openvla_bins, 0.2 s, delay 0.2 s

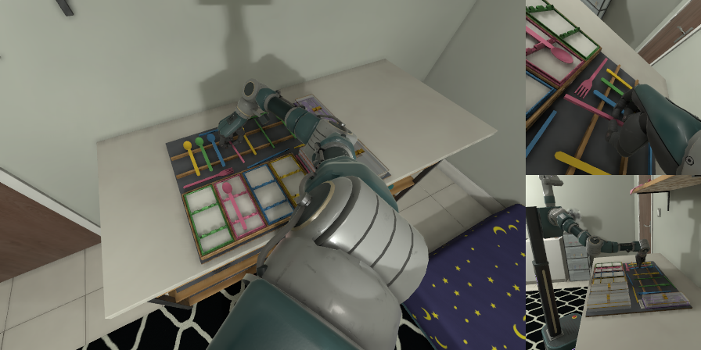R -117 -107 813, -5 59 80, -90 33 -30, 0, tips 17 37 106, 19 54 108, 7 44 65, -10 42 58, -21 41 53. Base. Head -56 55. Camera 656, 0 -57 -82

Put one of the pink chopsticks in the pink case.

129 152 108 129 132 130 0 128 128 128 128 128 128 128 128 128 128 128 128 128 128 128 128 128 128 128 128
